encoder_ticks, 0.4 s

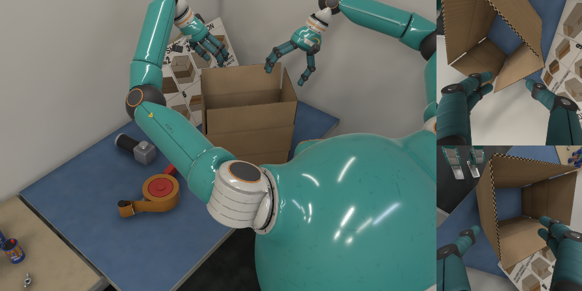R joints 97 57 -64 89 119 -79 -25, 481 -65 1118, -5 49 -87, 18 86 48, 100, tips 0 -59 145, 12 58 147, -12 58 146. L joints 89 45 -34 63 100 -105 -108, 555 134 1163, -3 -52 -85, 86 42 -28, 55, tips 0 37 145, 12 -35 146, -12 -36 146. Torso joints 482. Base. Camera -433 412 1786, 70 -20 -69, -28 -96 0
3153,2699,1317,3066,3400,1149,1758,100,0,-59,145,12,58,147,-12,58,146,3063,2564,1662,2765,3186,858,821,55,0,37,145,12,-35,146,-12,-36,146,482,0,0,2048

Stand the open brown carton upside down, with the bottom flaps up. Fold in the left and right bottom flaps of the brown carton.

3118,2709,1326,3091,3394,1197,1759,100,0,-59,145,12,58,147,-12,58,146,3002,2620,1702,2816,3246,874,1162,56,0,37,145,12,-36,146,-12,-36,146,482,0,0,2048
